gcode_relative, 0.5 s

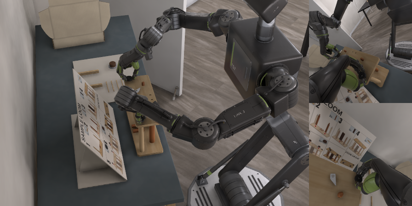R 484 -249 203, 0 2 -100, 97 -24 -1, 18, tips 15 30 124, 25 62 125, 6 64 125, -10 41 57, -22 42 51. L 499 8 204, 1 -1 -100, 57 82 0, 18, tips 16 -30 124, 25 -61 125, 6 -63 125, -10 -41 57, -22 -41 51. Base. Camera 779 1195 1410, -20 -71 -68, -96 28 0

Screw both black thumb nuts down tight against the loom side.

T1 G91 G1 X0.0 Y-0.3 Z0.0 A-0.2 B-0.3 C-2.5 S31.8
T1 M100 (thumb) -3.1 -26.3 7.3
T1 M100 (index) 3.0 18.6 3.1
T1 M100 (middle) 0.2 17.4 4.1
T1 M100 (ring) 0.4 -0.6 3.2
T1 M100 (little) 0.4 -1.8 4.0
T2 G91 G1 X0.0 Y0.2 Z0.1 A0.1 B0.3 C-2.2 S31.3
T2 M100 (thumb) -1.9 27.2 7.2
T2 M100 (index) 2.1 -18.3 3.3
T2 M100 (middle) 0.2 -17.0 4.4
T2 M100 (ring) 0.4 1.3 4.2
T2 M100 (little) -0.4 0.6 1.4
